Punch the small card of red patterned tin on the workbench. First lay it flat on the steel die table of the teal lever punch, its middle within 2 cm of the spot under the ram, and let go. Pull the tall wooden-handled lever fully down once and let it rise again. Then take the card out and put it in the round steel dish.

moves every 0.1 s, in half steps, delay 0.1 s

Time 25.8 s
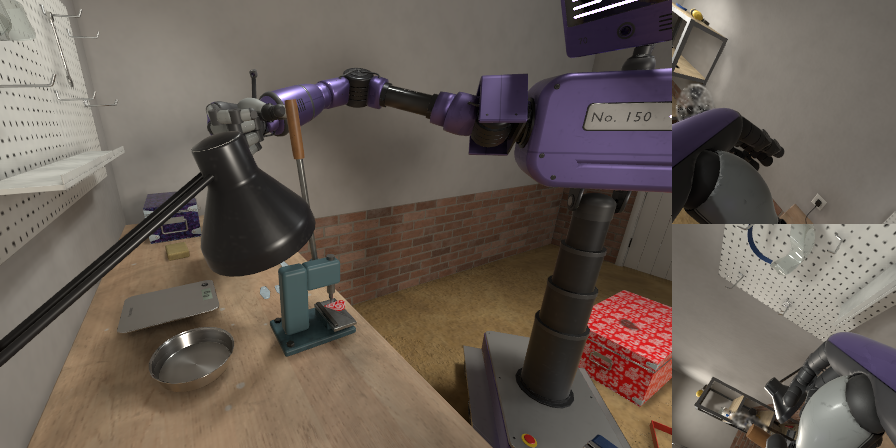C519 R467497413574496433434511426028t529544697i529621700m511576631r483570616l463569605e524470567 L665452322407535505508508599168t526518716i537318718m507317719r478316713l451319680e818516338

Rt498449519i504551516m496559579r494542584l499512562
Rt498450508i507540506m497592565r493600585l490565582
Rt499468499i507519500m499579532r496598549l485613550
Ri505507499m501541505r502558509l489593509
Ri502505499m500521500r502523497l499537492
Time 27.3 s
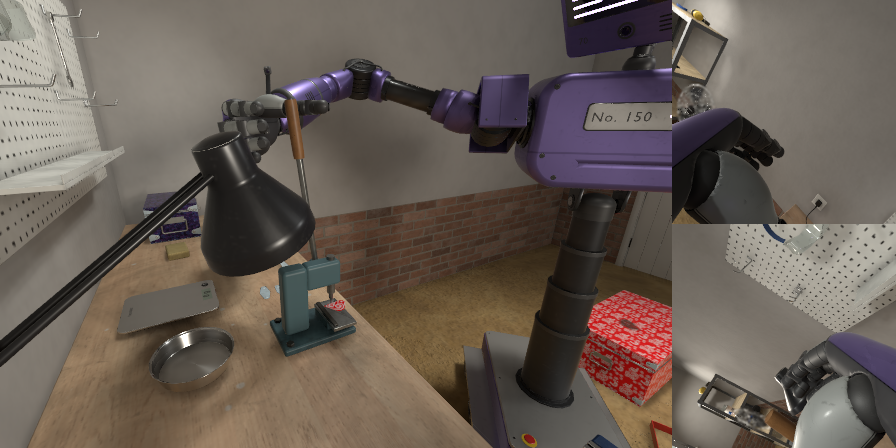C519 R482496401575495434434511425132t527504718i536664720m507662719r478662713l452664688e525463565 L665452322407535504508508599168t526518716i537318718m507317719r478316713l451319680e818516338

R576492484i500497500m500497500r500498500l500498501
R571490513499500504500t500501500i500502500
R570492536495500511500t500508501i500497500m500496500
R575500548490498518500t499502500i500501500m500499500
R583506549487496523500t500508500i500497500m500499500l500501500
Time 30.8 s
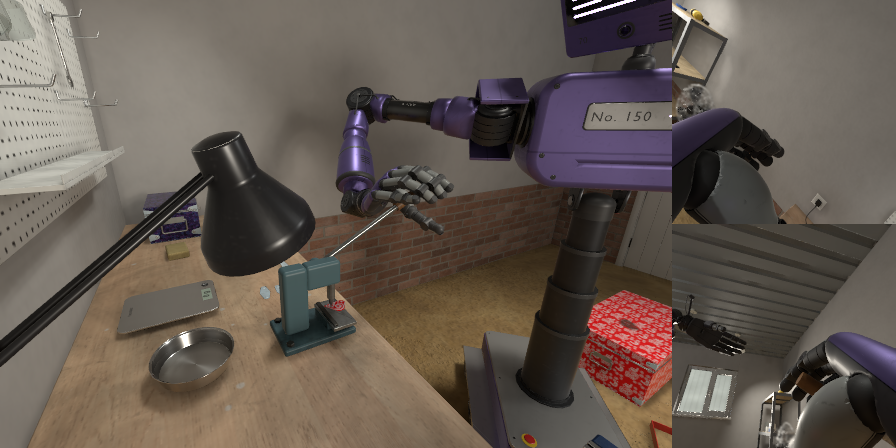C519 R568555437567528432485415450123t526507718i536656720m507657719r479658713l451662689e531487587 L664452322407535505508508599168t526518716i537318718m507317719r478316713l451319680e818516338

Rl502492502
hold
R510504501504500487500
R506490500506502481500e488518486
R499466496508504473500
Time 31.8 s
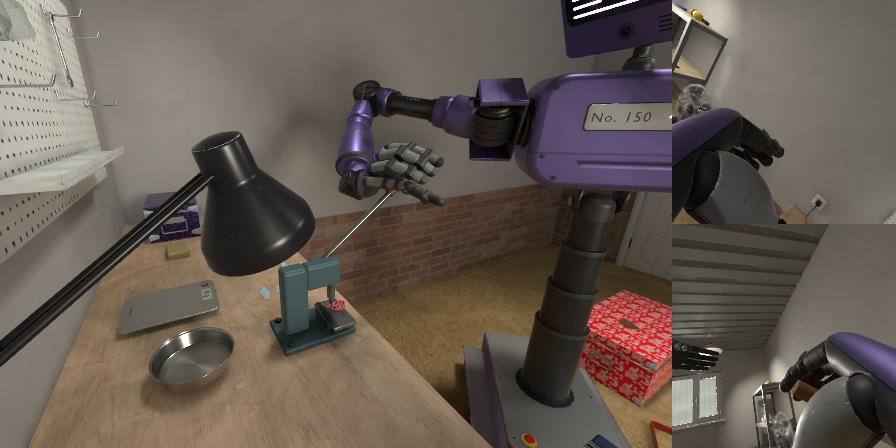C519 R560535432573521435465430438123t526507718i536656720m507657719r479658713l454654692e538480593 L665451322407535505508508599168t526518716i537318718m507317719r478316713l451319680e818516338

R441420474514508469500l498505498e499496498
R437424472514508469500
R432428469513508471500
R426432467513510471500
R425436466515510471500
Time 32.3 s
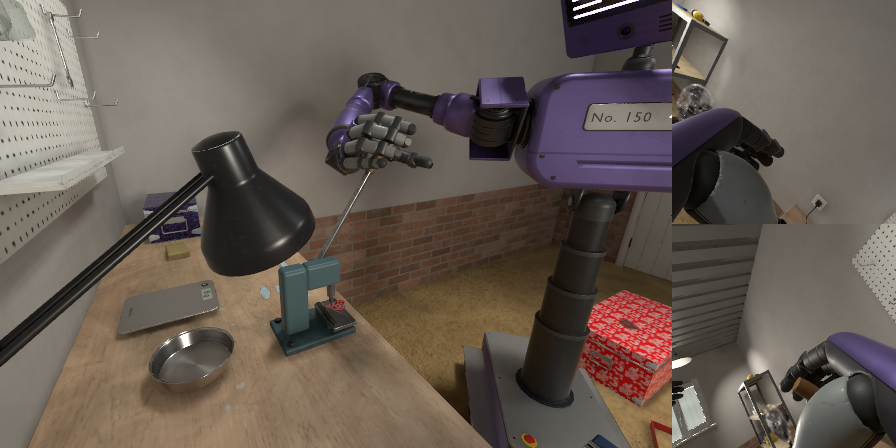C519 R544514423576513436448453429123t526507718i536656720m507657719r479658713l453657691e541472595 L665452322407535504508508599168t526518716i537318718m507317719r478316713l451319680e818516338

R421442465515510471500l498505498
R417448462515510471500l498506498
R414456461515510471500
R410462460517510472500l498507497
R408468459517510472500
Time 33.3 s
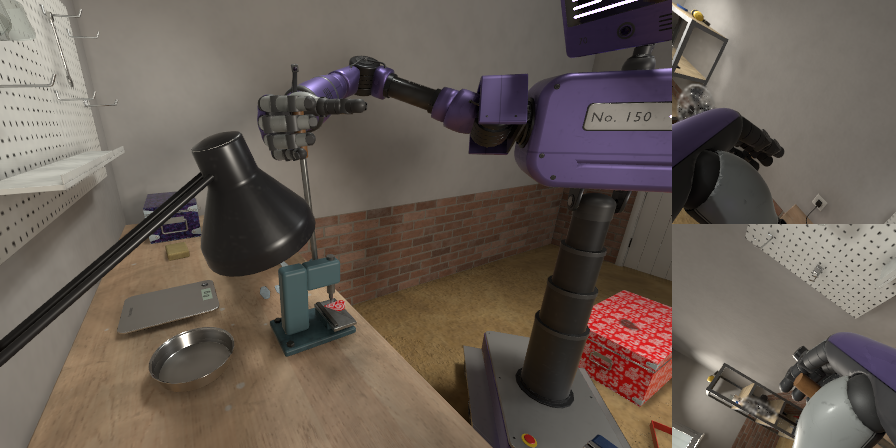C519 R497495399577497437437509423123t526507718i536656720m507657719r479658713l452660690e529460571 L665452322406535504507508599168t526518716i537318718m507317719r478316713l451319680e818516338

R408504526l499504499
R411502558l499502499
R418502569l500501500
R429502560
R450504541
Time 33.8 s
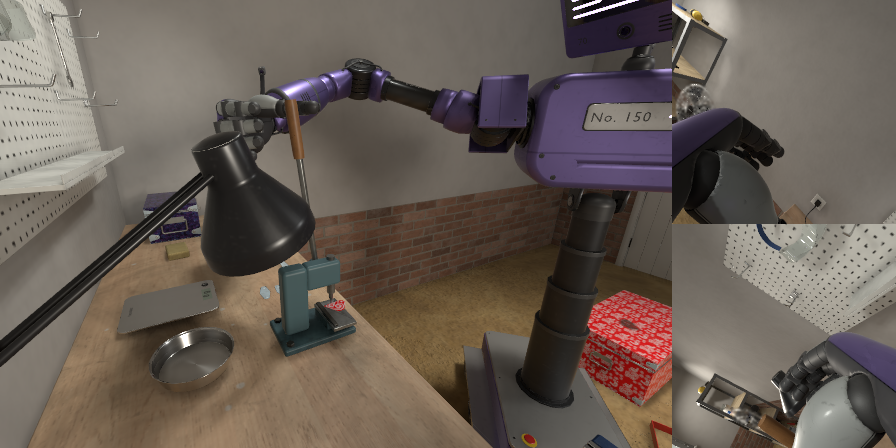C519 R473496409575496434434511425123t526507718i536656720m507657719r479658713l452661689e525463565 L665451322407535505508508599168t526519716i537318718m507317719r478316713l451319680e818516338

R472504523
R490500512l500499500
R501498504
hold
Rl500499501
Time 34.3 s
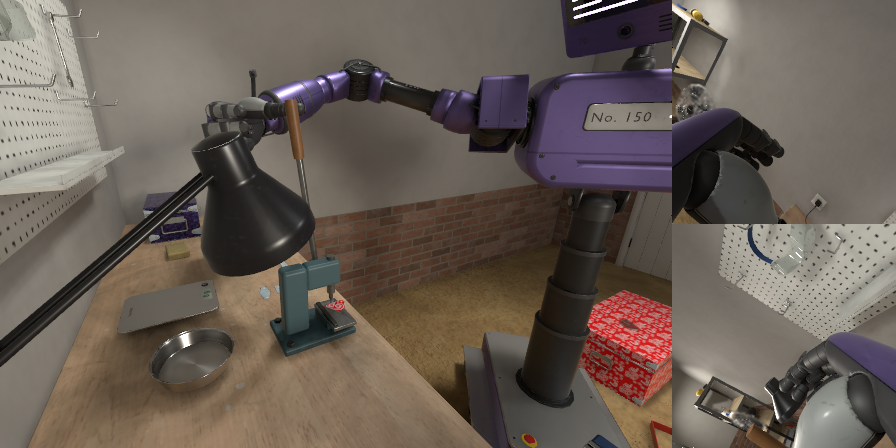C519 R467497413574496433434511426123t526507718i536656720m507657719r479658713l452660689e524464564 L665452322407535505508508599168t526519716i537318718m507317719r478316713l451319680e818516338

Rl500498501
Rl500499501
Rt500498500i500503500m500495499r500499500l500501500
R503498503t500491501i497511501m500464487r500481499l501494502
Rt500482500i493517500m501435459r501437474l506452501
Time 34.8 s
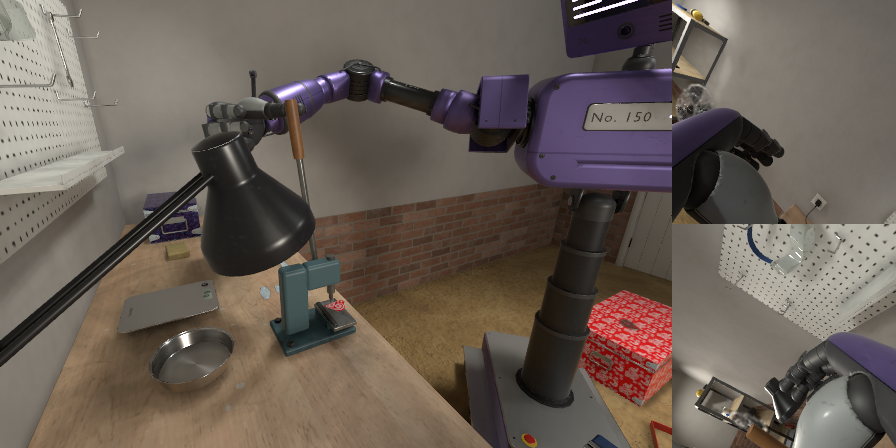C519 R467497413574496433434511426123t526506718i536659720m507652718r479657713l452659690e524464564 L665452322407535505508508599168t526518716i537318718m507317719r478316713l451319680e818516338

Rt500480498i491514499m503434433r503417431l512413470
Rt500485497i494513497m504462430r504444417l509422426
Rt500492498m502487456r503479442l506464422
Rm501498483r501498478l499499451
Rm500499496l500503487
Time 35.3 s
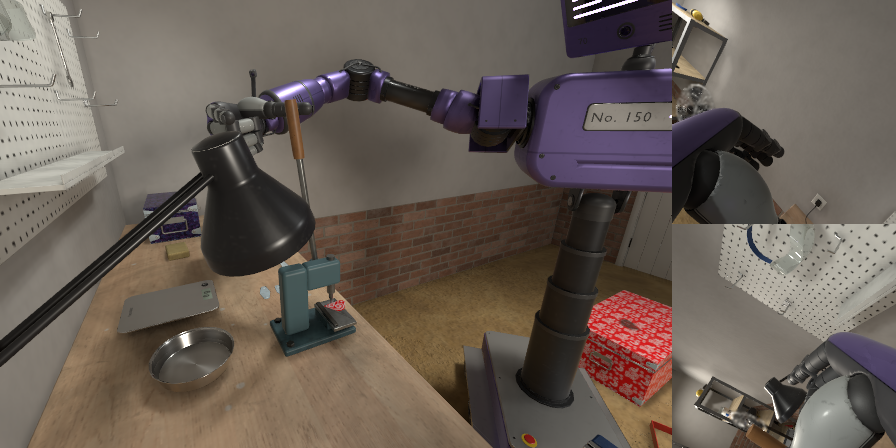C519 R466497413574496433434511426121t526482716i527682718m511577632r483570624l463565615e524464564 L665452322407535505508508599168t526518716i537318718m507317719r478316713l451319680e818516338

Rr500500496l501500497
Rm500500499r500500496l501500497
Rr500500496l501500497
Rr500500497l500501498
Rr500501497l500501499
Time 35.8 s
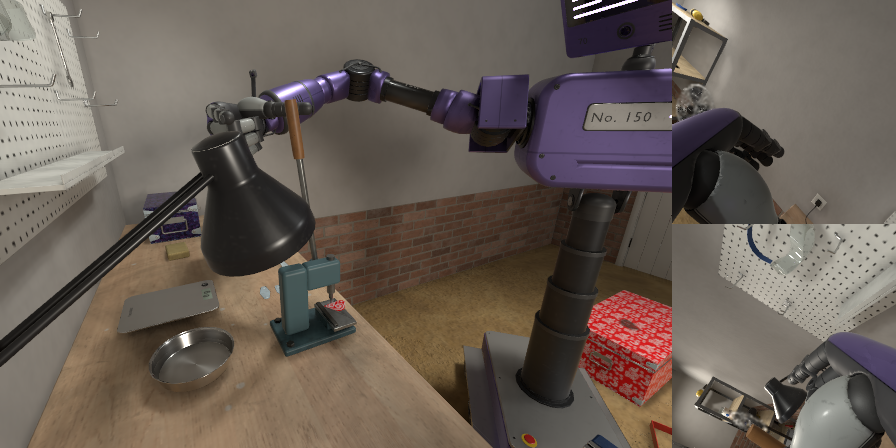C519 R466497413574496433434511426121t526481716i527682718m511576630r483570618l463567606e524464564 L665452322407535505508508599168t526518716i537318718m507317719r478316713l451319680e818516338

Rr500501498l500501499e482530484
hold
Re483538488
hold
Re483540488
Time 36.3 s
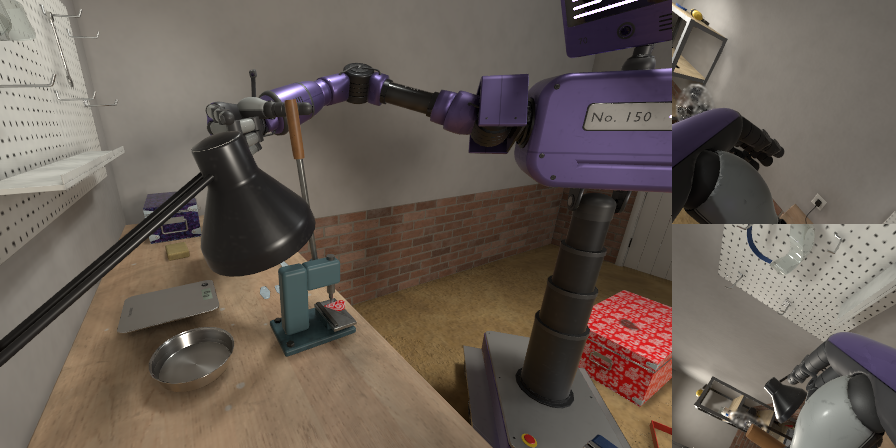C519 R466497413574496433434511426121t526481716i527682718m511576630r483570616l463568604e524467565 L665452322407535505508508599168t526518716i537318718m507317719r478316713l451319680e818516338

Rt500508502i499498501
R505500504504500501500t500517502i499490502
R509504505509502505500t500516501i500489502
R517506507517508507500t500511500i500489500e509452486
R520512510524512510500t500510500i500498498e522418482
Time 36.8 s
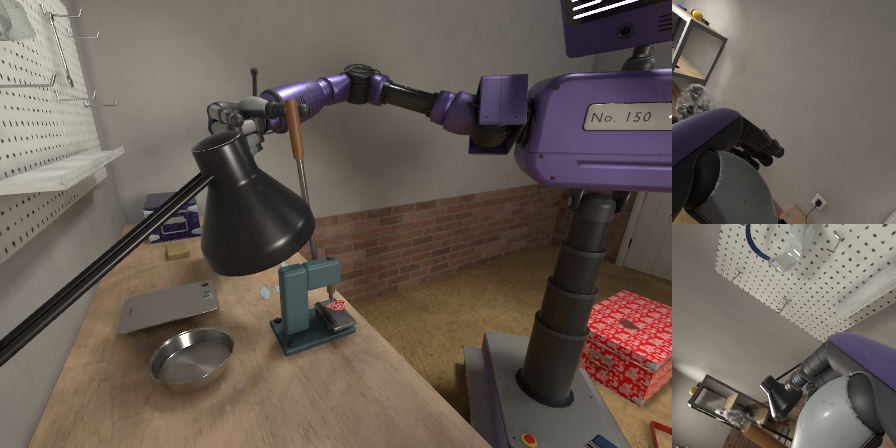C519 R467498413573500432433514427096t527499718i527665722m511576630r483570616l463568604e525467567 L664452322407535505508508599168t526518716i537318718m507317719r478316713l451319680e818516338

R526518512529516515500t500512500e537394476
R528530513529520521500t500512500i500493499e546386472
R528540517524524524500t500510500i500490500e547412491
R528548525517526526500t500510500i500489500
R528552532511524524500t500509500i500489500
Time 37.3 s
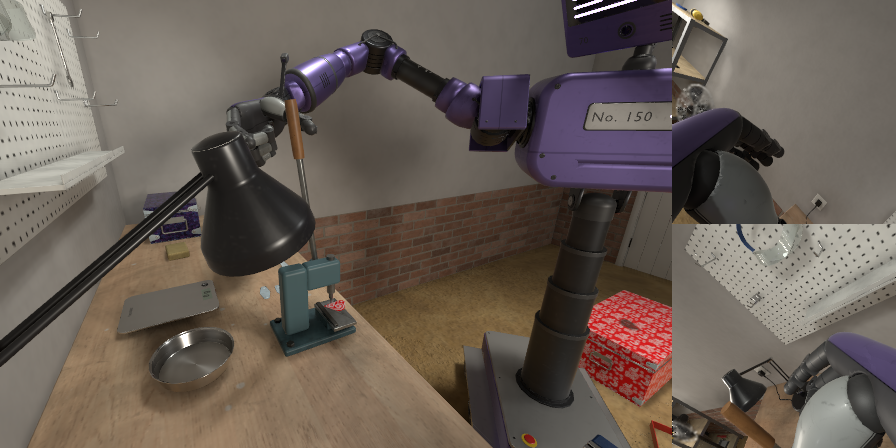C519 R472509416556528422417516446075t527515718i526656720m511576630r483570616l463568604e539440570 L665452322407535505508508599168t526518716i537318718m507317719r478316713l451319680e818516338

R530554532508518521500t500508500i500489500e515510532
R531554528507514517500t500508500i500489500e505518525
R531546520507510512500t500508500i500489500e494522513
R529536515504504507500t500508500i500488500e486524504
R524532516505500506500t500509494i500488494e481530500
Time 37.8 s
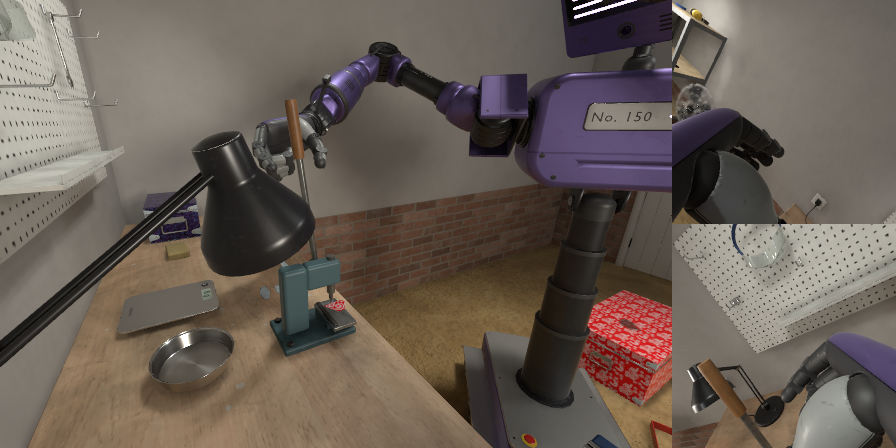C519 R479524422535541415407503463052t527528718i527638720m511576630r483570616l463568604e549445589 L665452322407535505508508599168t526518716i537318718m507317719r478316713l451319680e818516338

R523532515505500504500t500509489i501488486
R525530514503502503500t500508487i502488480
R527532515503502503500t500502495i502489486
R529534515i501496493
R527538515502500499500t501503496i500497498
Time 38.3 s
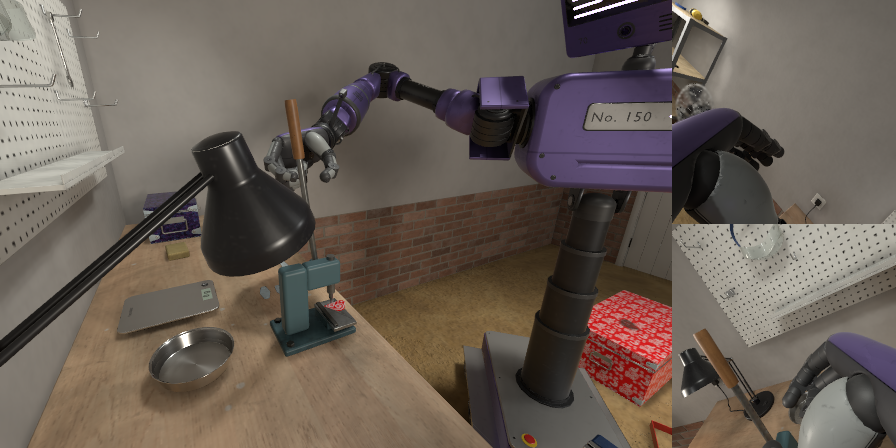C519 R486534426530544415406500467031t527540706i529617699m511576630r483570616l463568604e552460601 L665452322407535505508508599168t526519716i537318718m507317719r478316713l451319680e818516338

R527540515502502499500t502505489
R527544515503502497500t502505490
R524550518504504493500t501503495i500499500
R522556517505506491500t500502499
R521562515505508489500t500503500
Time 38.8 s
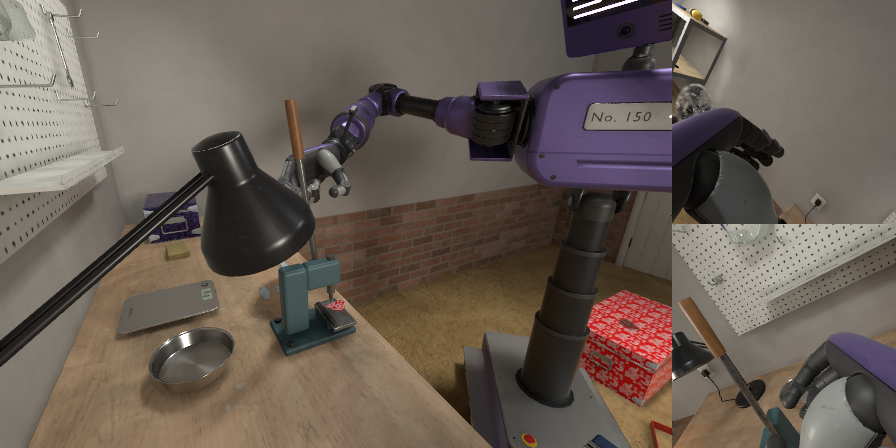C519 R492547430527545415404504471024t529545696i529616698m511576630r483570616l463568604e554479610 L665452322407535505508508599168t526519716i537318718m507317719r478316713l451319680e818516338

R522568511505510483500
R521572506506512481500t500501501i500497499m500500499r500500499l500500499
R525578499511516478500t500501500i500499500m499500500l501500500
R525580493514520475500m500500501
R527576485516522474500m500500501
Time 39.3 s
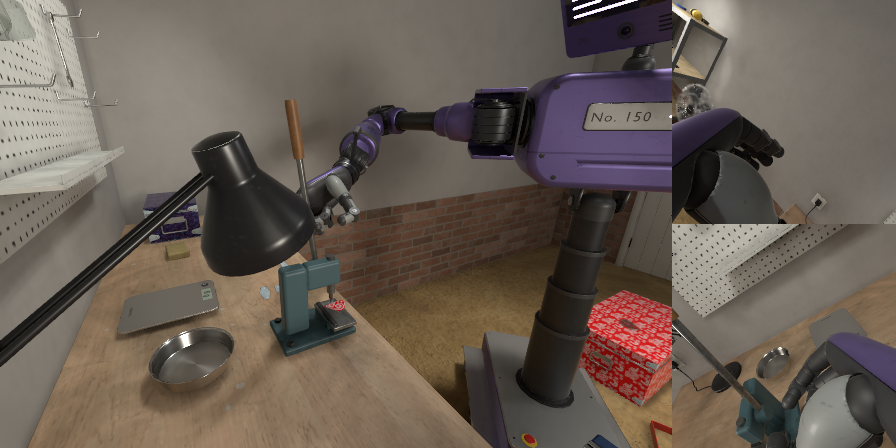C519 R498568430523545414404523486021t529548696i529615698m511576629r483570615l463568604e555501614 L665452322407535505508508599168t526518716i537318718m507317719r478316713l451319680e818516338

R528566477518524474500e430548435
R525554472521524479500
R523540472524526482500
R521530473527526485500
R522520469530526490500
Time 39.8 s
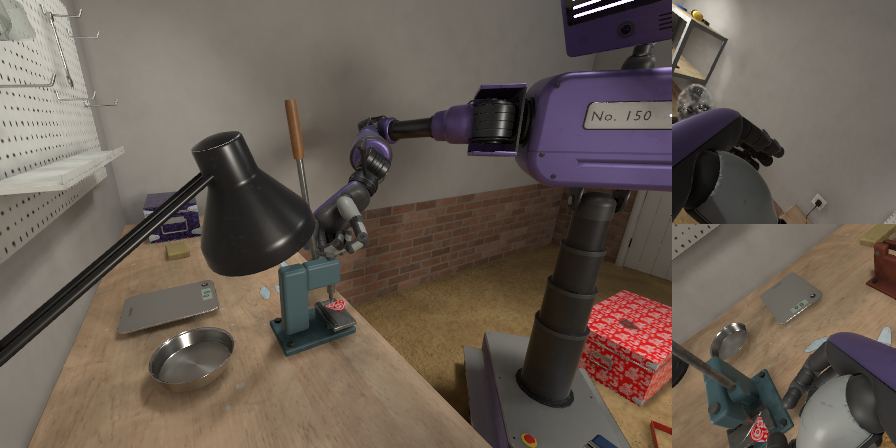C519 R504584424511555417411543517021t529548696i529616698m511576630r483570615l463568604e544513603 L665452322407535504508508599168t526518716i537318718m507317719r478316713l451319680e818516338

R520516470531524493500
R521512471533522495500e394488336
R521510471533518495500e406492329
R518508474532516497500e418478331
R518508476532516499500
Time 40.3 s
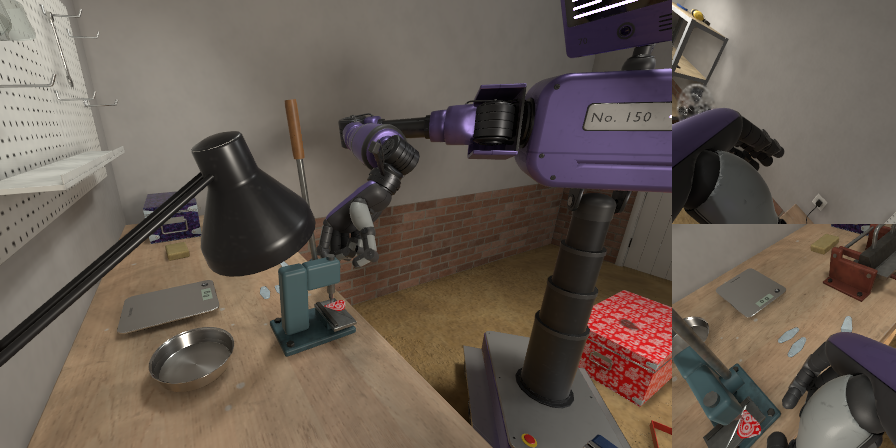C519 R508590418496576435422538549021t529548696i529616698m511576630r483570615l463568604e521511572 L664452322407535504508508599168t526518716i537318718m507317719r478316713l451319680e818516338

R520510477532516499500
R520510475532514497500
R518512476534514498500e467450320 Le498514501
R518514476534516498500
R516512474533520495500
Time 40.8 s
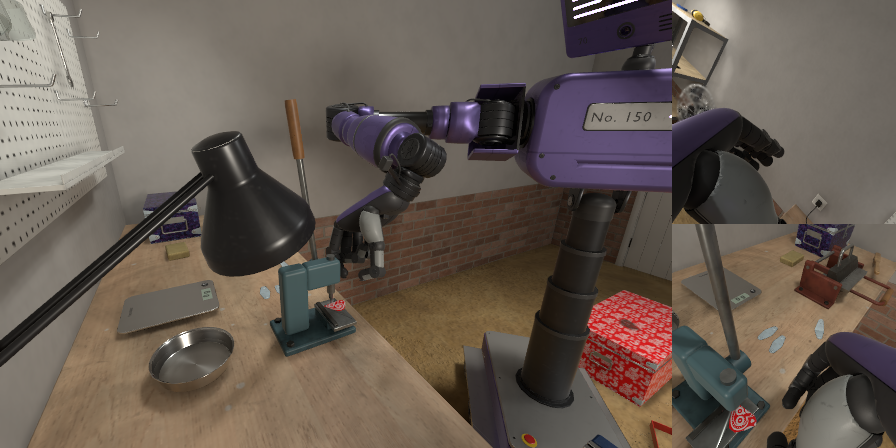C519 R512594414489592462432521570021t529548696i529616698m511576630r483570615l463568604e509501534 L664452322407535504508508599168t526519716i537318718m507317719r478316713l451319680e818516338

R515516473533522494500
R510518474529522494500
R508518475525522495500
R506514481516518496500
R504508487509514499500
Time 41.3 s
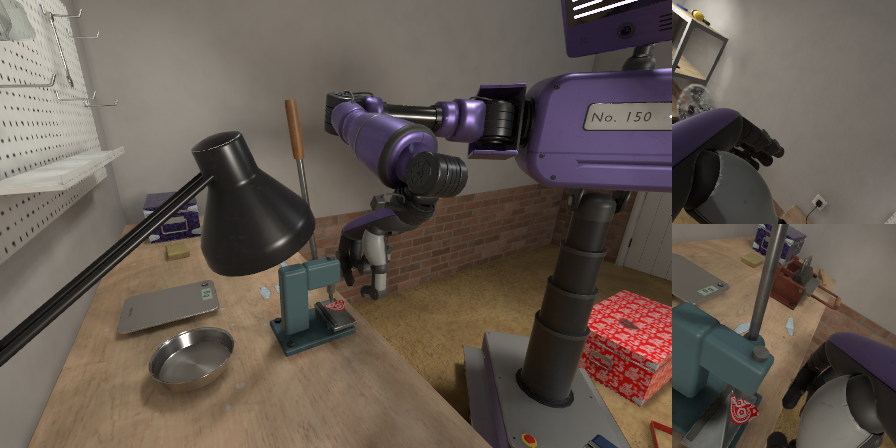C519 R514600409488599492451501587021t529548696i529616698m511576630r483570615l463568604e509494497 L665452322407535504508508599168t526519716i537318718m507317719r478316713l451319680e818516338

R502504494504506499500
hold
R501500502
R501500502496500499500
R501498502498500499500
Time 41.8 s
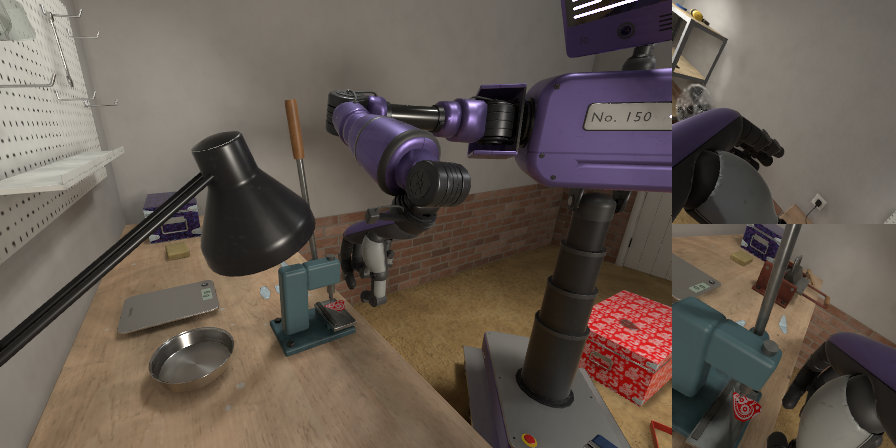C519 R515601408488599496455498589021t529548696i529616698m511576630r483570615l463568604e511494489 L665452322407535505508508599168t526519716i537318718m507317719r478316713l451319680e818516338

hold
R494500500
R483502495
R472504489e509494465
R463504484e510494461
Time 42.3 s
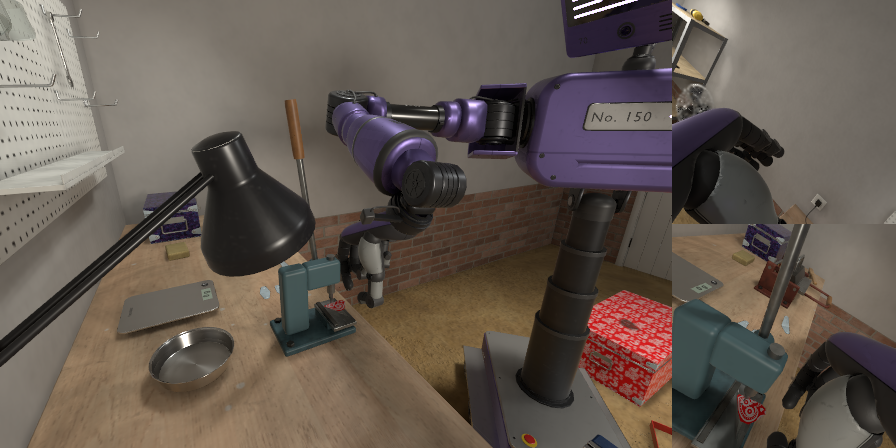C519 R512601407488599495455499589021t529548696i529616698m511576630r483570615l463568604e510495489 L665452322407535505508508599168t526518716i537318718m507317719r478316713l451319680e818516338

R460504481e508504459
R462504482
R472510487
R488520498
R498518499
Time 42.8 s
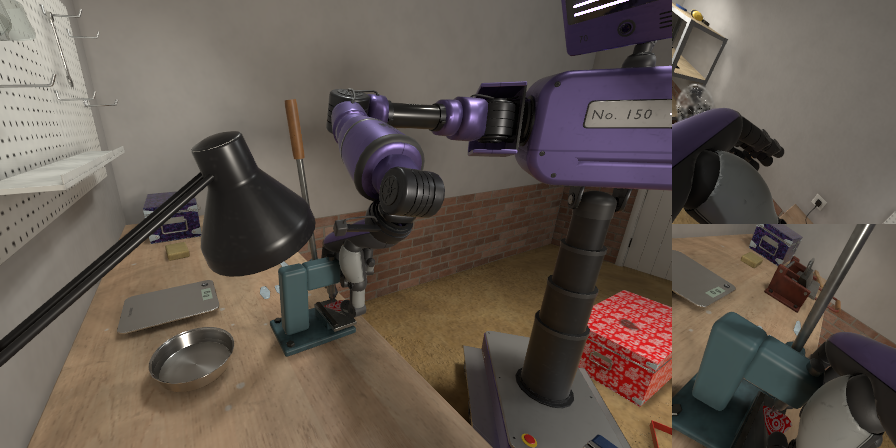C519 R503604402490599497456498590021t529548696i529616698m511576630r483570615l463568604e511494486 L665452322407535504508508599168t526519716i537318718m507317719r478316713l451319680e818515338

R501514502
R501516502t501500501
Rt501500501
hold
R501514504
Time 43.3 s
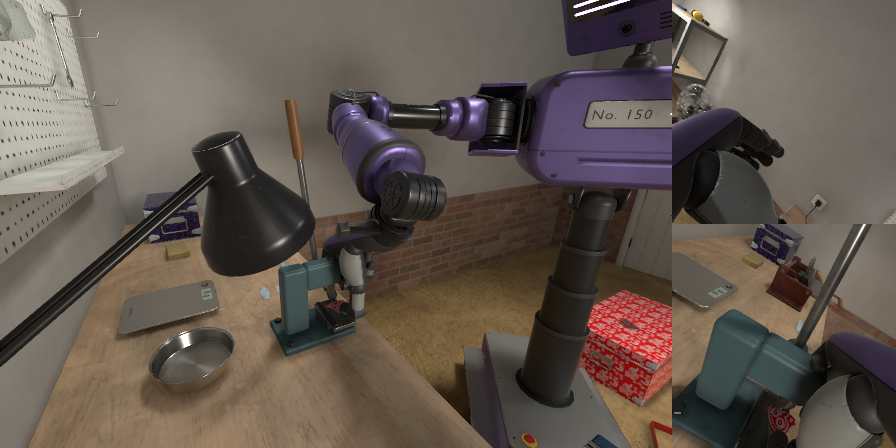C519 R502605402488599495455499589020t528550695i529616697m511576630r483570615l463568604e511495486 L665452322407535504508508599168t526519716i537318718m507317719r478316713l451319680e818516338

Ri500500501
Rt501504501i500496501
hold
hold
Rt500502501i500496501
Rt500502501
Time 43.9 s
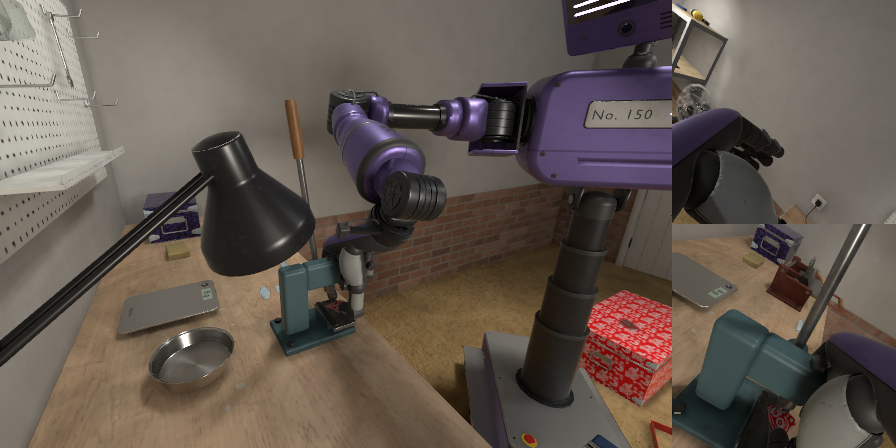C519 R502605402488599495455499589014t529553695i530612697m511576630r483570615l463568604e511495486 L665452322407535505508508599168t526519716i537318718m507317719r478316713l451319680e818516338

Ri500496501
Rt500498500i500500501
Rt501500500i500498500m500501497r500500498l500501498
Rt500503499i500496499m500499494r500500495l501500495
Rm500499494r500500495l501501495
Rt500505499i500495499m500500494r500500495l501501496
Ri501495499m500500494r500501495l501501496
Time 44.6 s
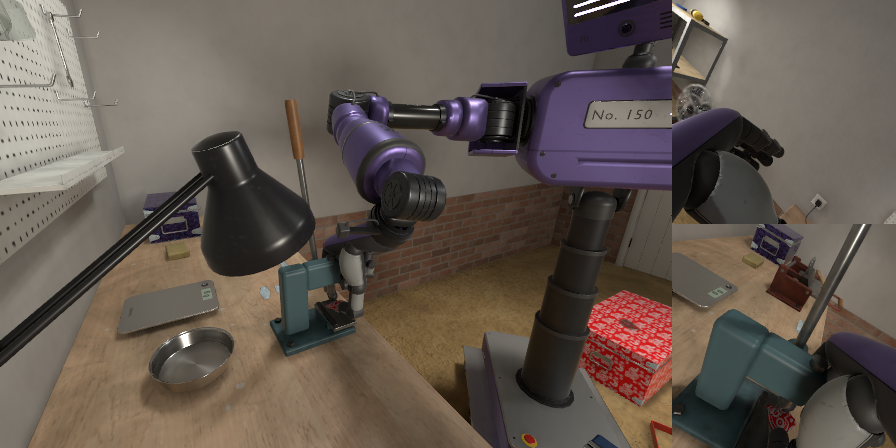C519 R502605402488599495455499589013t529553694i530611697m511575624r483570611l463569600e511495486 L665452322407535505508508599168t526519716i537318718m507317719r478316713l451319680e818516338

Rm500500495r500501495l501501496
Rm500500495r499501495l500501496
Rt500505500m500500495r499501495l500501496
R501510502m500500495r499501495l500501496
R501506502m500501496r500501496l500501496
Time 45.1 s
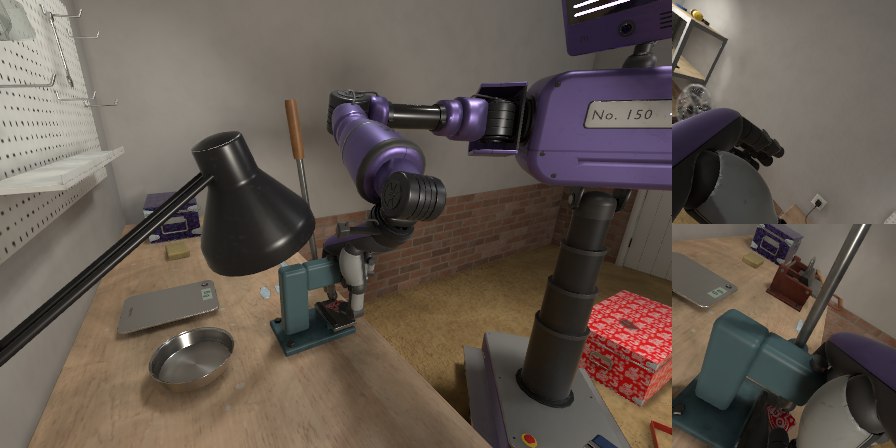C519 R502605402488599495455499589013t529553694i530611697m511576616r483571603l463571593e511495486 L665452322407535505508508599168t526519716i537318718m507317719r478316713l451319680e818516338

R501500502m500502497r500502497l500501497
R501492504
R510486507t501505499m500502498r499503499l500501499
R523482513i501494498r499503499
R537484522t500504499i500496499
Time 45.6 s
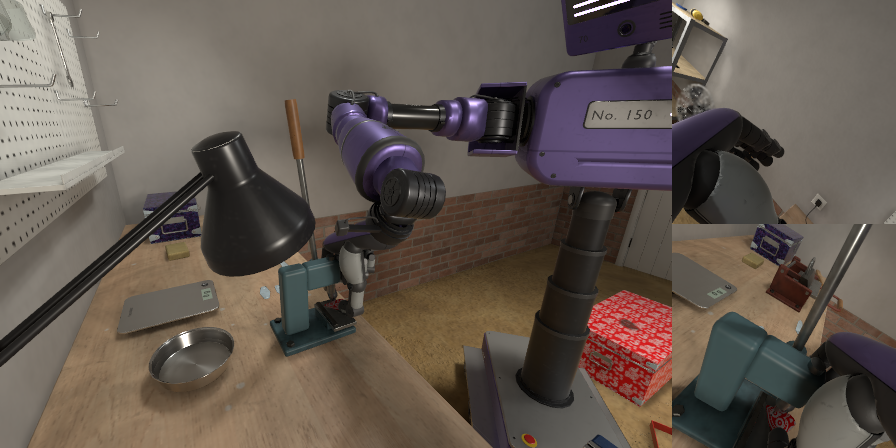C519 R503604402488599495455499589014t529554696i530610697m511578611r483573599l462573589e511495487 L664452322407535505508508599168t526519716i537318718m507317719r478316713l451319680e818516338

R546486529t500503499i500497499m500500501r500501500l501500501
R533490542495492503500t500504499i500496499
R505490558488480505500
R479492567485474502500t501505498i501495498l501500500e488500593
R461494565485472502500m500500499r499500499e492506602
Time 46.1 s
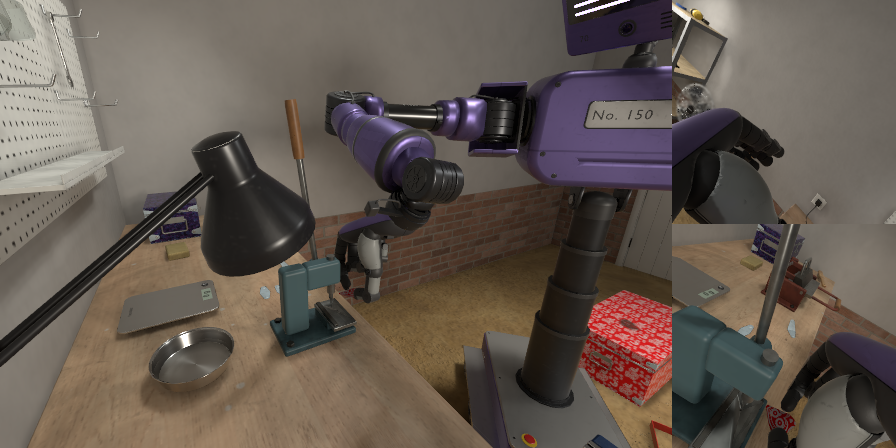C519 R511600411485598489448502585014t529554696i530610698m511578611r483575599l461573590e509495499 L665452321407535505508508599168t526519716i537318718m507317719r478316713l451319680e818516338

R449496556487474502500
R445496550487476502500t500506498i501494498
R441496549489476503500r500501499
R433492547488474505500e518534604
R426492544488474505500
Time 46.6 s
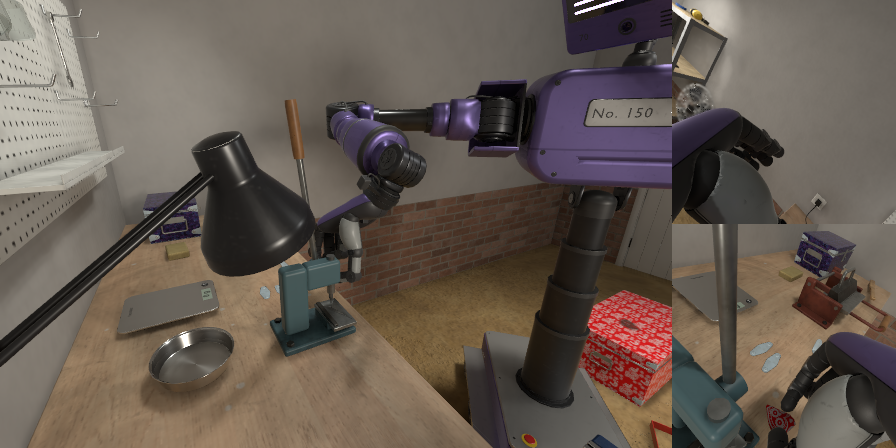C519 R497599424490595472427512567014t530554696i530610698m511578610r482575598l461573589e510501538 L664452322407535505508508599168t526519716i537318718m507317719r478316713l451319680e819516338

R414492541488474505500
R403490535488472505500
R396488527492472506500
R390488517494472506500
R389488506497474510500
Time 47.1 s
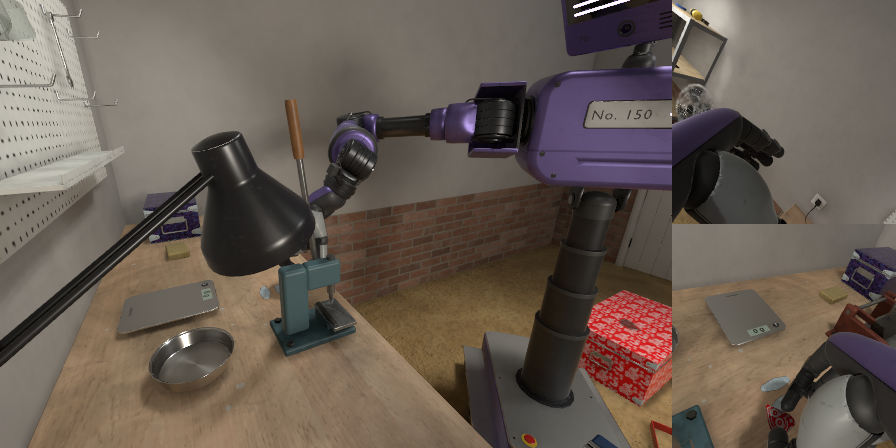C519 R474597433499593462410515541014t530554696i530610698m511578610r482575598l461573589e520509569 L665451322407535505508508599168t526519716i537318718m507317719r478316713l451319680e818516338

R389488495498478512500
R393488482500480515500e477496451
R397488468502480515500
R400488457503480518500
R406490444506480521500
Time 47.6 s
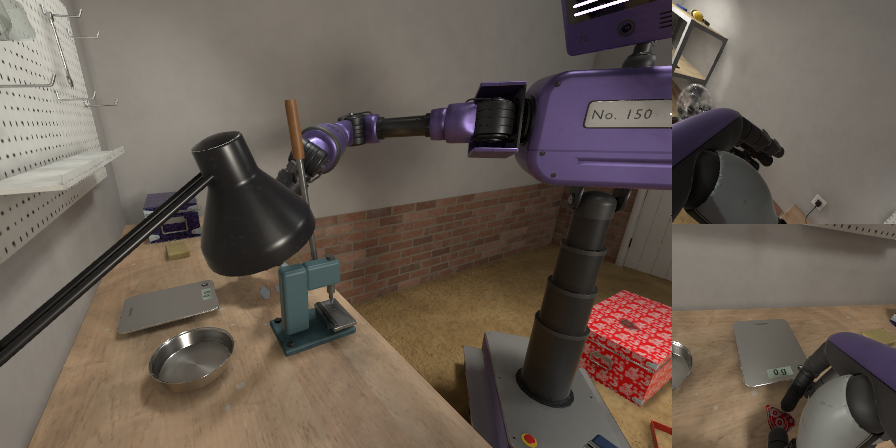C519 R444595429504593464402511516014t529554696i530610698m511578610r482575598l461573589e519509568 L665451322407535504508508599168t526519716i537318718m507317719r478316713l451319680e819516338

R416490432505480525500
R428492421504478526500
R441494413504478526500
R454498404503476526500
R468500398500474527500
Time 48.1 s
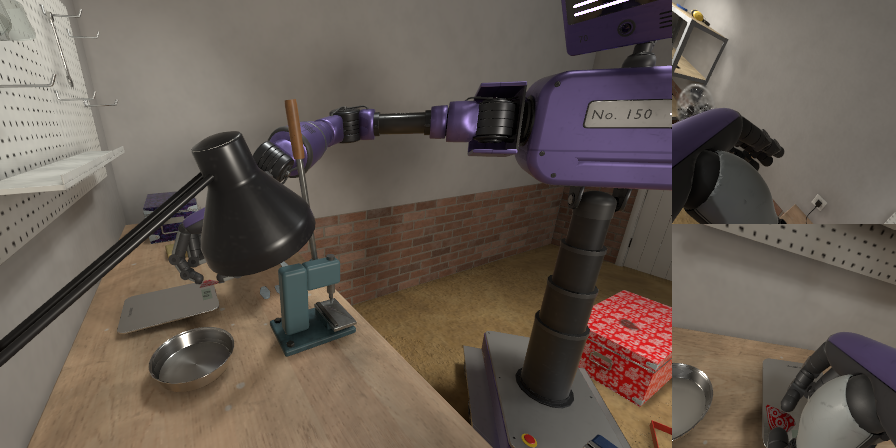C519 R422595410499596471401496490014t530554696i530610698m511578610r482575598l461573589e512504547 L665452322407535504508508599168t526519716i537318718m507317719r478316713l451319680e818515338

R482502396500474527500
R497500394496474526500e486494395
R510502392495472524500e490496396
R517502396494470521500e493500400
R526506401493472517500
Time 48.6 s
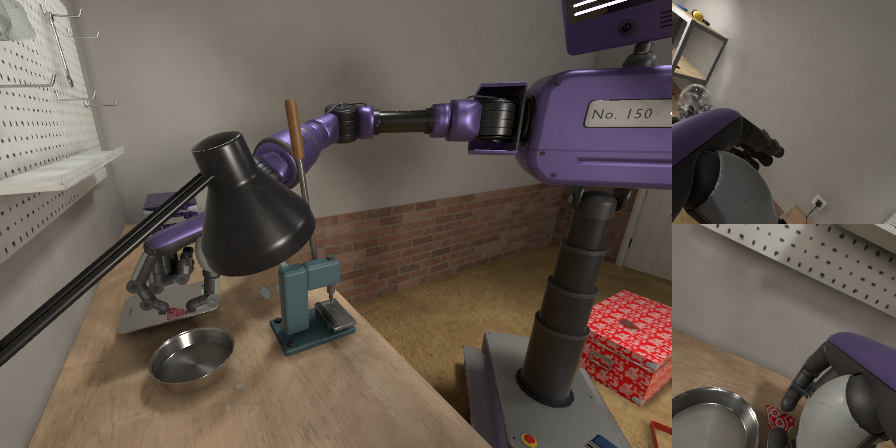C519 R417596381490595471410479461014t530554696i530610698m511578610r482575598l461573589e508501526 L665452322407535504508508599168t526519716i537318718m507317719r478316713l451319680e819515338

R527504420492478512500
R523500446493484508500
R513496472492490506500
hold
hold
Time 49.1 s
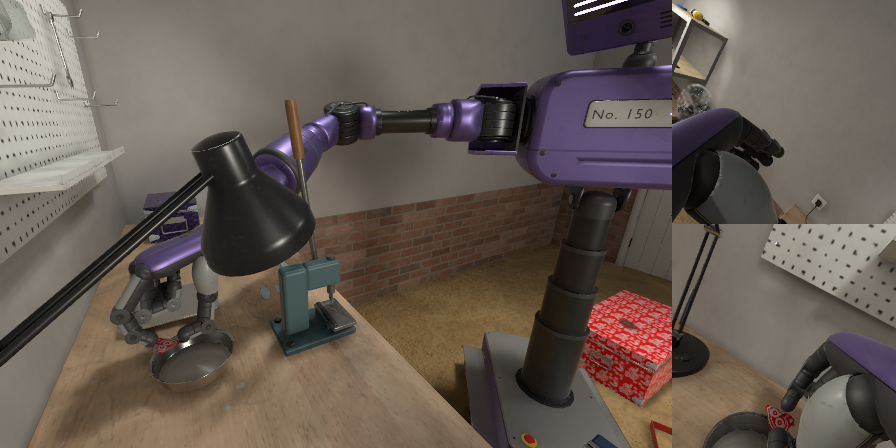C519 R423597361488593466423470444014t530554696i530610698m511578610r482575598l461573589e508502515 L665452322407535505508508599168t526519716i537318718m507317719r478316713l451319680e819515338

Rt500505499
Rt500503499i501496498m500500501
R502498501i501497499m500499503r500499502l501499502
R502502501i500497499m500499505r500498504l501498503
R506512502t500503499l501498504
